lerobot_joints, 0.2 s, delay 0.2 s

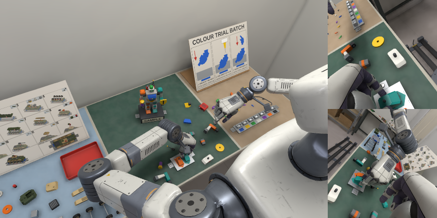R joints 34 71 -61 114 116 -44 -72, 386 -199 152, 2 26 -97, 8 96 26, 23, tips 15 20 124, 15 73 126, 7 43 74, -10 40 66, -21 39 60. L joints 53 26 -91 98 72 -53 -17, 366 -15 36, -17 14 -97, -1 99 15, 7, tips 15 -33 124, 15 -65 125, 6 -45 63, -10 -43 56, -22 -42 51. Torso joints 804. Base. Camera 40 340 960, 51 -34 -79, -50 -87 5
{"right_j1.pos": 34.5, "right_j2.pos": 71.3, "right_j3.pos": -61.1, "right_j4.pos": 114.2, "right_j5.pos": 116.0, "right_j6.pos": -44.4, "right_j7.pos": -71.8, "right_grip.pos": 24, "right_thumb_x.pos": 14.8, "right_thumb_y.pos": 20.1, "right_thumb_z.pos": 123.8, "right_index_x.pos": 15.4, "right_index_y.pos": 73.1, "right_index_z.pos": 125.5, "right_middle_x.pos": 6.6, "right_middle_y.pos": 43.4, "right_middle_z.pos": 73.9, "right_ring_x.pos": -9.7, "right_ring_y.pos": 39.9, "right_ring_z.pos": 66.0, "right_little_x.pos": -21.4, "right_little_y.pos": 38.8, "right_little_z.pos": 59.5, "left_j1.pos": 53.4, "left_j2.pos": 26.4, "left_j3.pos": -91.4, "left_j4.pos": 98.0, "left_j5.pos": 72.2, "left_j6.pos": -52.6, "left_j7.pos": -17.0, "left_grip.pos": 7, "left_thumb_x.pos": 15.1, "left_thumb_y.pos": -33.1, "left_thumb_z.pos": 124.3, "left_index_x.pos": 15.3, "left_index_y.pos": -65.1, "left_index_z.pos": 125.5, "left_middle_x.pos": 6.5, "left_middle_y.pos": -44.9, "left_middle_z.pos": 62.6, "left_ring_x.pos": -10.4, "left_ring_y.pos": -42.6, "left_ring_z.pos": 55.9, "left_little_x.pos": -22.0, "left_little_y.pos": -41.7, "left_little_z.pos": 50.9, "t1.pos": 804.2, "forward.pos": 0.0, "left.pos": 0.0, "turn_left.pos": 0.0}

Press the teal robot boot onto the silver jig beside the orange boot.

{"right_j1.pos": 34.5, "right_j2.pos": 71.3, "right_j3.pos": -61.1, "right_j4.pos": 114.1, "right_j5.pos": 116.0, "right_j6.pos": -44.4, "right_j7.pos": -71.9, "right_grip.pos": 24, "right_thumb_x.pos": 14.9, "right_thumb_y.pos": 19.5, "right_thumb_z.pos": 124.0, "right_index_x.pos": 15.1, "right_index_y.pos": 73.4, "right_index_z.pos": 125.0, "right_middle_x.pos": 6.6, "right_middle_y.pos": 43.6, "right_middle_z.pos": 73.3, "right_ring_x.pos": -9.7, "right_ring_y.pos": 39.8, "right_ring_z.pos": 66.2, "right_little_x.pos": -21.3, "right_little_y.pos": 38.9, "right_little_z.pos": 59.7, "left_j1.pos": 52.1, "left_j2.pos": 28.0, "left_j3.pos": -90.8, "left_j4.pos": 98.7, "left_j5.pos": 71.9, "left_j6.pos": -49.9, "left_j7.pos": -18.0, "left_grip.pos": 0, "left_thumb_x.pos": 17.0, "left_thumb_y.pos": -49.9, "left_thumb_z.pos": 118.5, "left_index_x.pos": 17.9, "left_index_y.pos": -48.0, "left_index_z.pos": 119.7, "left_middle_x.pos": 6.5, "left_middle_y.pos": -45.0, "left_middle_z.pos": 62.7, "left_ring_x.pos": -10.2, "left_ring_y.pos": -42.2, "left_ring_z.pos": 56.2, "left_little_x.pos": -21.4, "left_little_y.pos": -40.9, "left_little_z.pos": 51.2, "t1.pos": 804.2, "forward.pos": -0.1, "left.pos": 0.1, "turn_left.pos": 0.0}
